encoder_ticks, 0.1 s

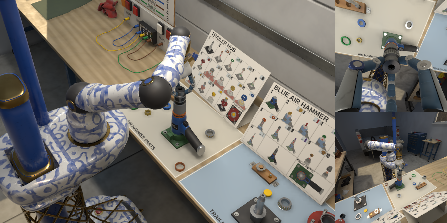R joints 73 64 100 117 116 -85 -27, 439 -66 269, 3 1 -100, -30 -95 -2, 33, tips 0 -25 145, 22 13 145, -20 12 145. Torso joints 591. Base. Camera -284 -983 1231, 43 59 -68, 81 -58 0
2880,2777,3185,3383,3373,1082,1746,33,0,-25,145,22,13,145,-20,12,145,591,0,0,2048

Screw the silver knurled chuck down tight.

2890,2724,3158,3385,3407,1130,2020,18,0,-4,136,-4,-3,130,3,-2,130,591,0,0,2048
